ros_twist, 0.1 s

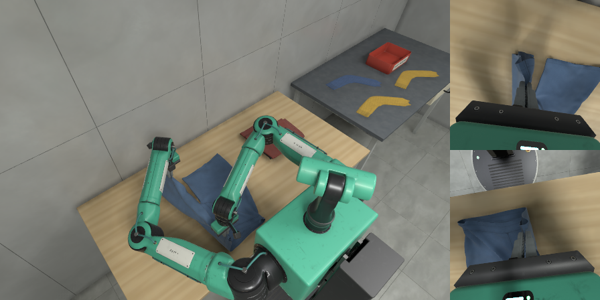R 340 123 119, 0 0 -100, -4 100 0, 4. L 706 160 187, 4 0 -100, 4 -100 0, 2. Base. Camera -88 454 1287, 51 -41 -76, -63 -78 -1

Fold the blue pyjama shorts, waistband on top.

right_twist: {linear: {x: 0.007, y: -0.094, z: 0.019}, angular: {x: 0.00, y: 0.00, z: 0.00}}
right_gripper: {position: 0.002}
left_twist: {linear: {x: 0.001, y: -0.158, z: 0.030}, angular: {x: 0.08, y: -0.07, z: -0.01}}
left_gripper: {position: 0.000}
cmd_vel: {linear: {x: 0.000, y: 0.000}, angular: {z: 0.00}}
